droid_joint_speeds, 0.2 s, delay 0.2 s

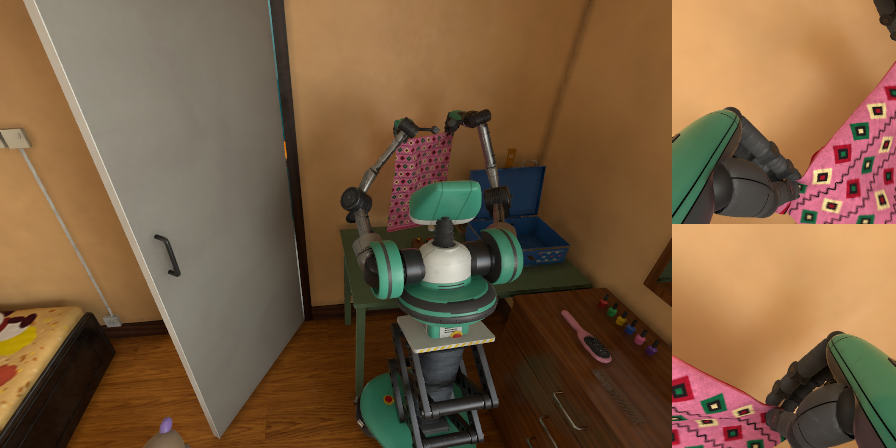R joints 114 27 -28 74 39 -91 11, 652 -239 590, 55 0 -83, 83 11 55, 0, tips 15 36 124, 22 49 125, 5 48 126, -13 48 122, -28 49 109. L joints 124 8 -46 75 43 -91 34, 592 -19 590, 54 -9 -83, -80 24 -55, 0, tips 13 -40 125, 20 -50 125, 3 -49 126, -12 -47 122, -27 -49 110. Torso joints 158. Base. Camera -769 475 1080, 83 -11 -54, -15 -99 -3

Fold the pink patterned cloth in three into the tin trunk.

[0.29, 0.13, 0.00, -0.52, 0.03, 0.20, -0.39, 1.00, 0.000, 0.000, 0.000, 0.000, 0.000, 0.000, 0.000, 0.000, 0.000, 0.000, 0.000, 0.000, 0.000, 0.000, 0.000, 0.58, -0.50, -0.42, -0.71, 0.19, 0.20, 0.27, 1.00, 0.000, 0.000, 0.000, 0.000, 0.000, 0.000, 0.000, 0.000, 0.000, 0.000, 0.000, 0.000, 0.000, 0.000, 0.000, -0.004, 0.000, 0.000, 0.00]
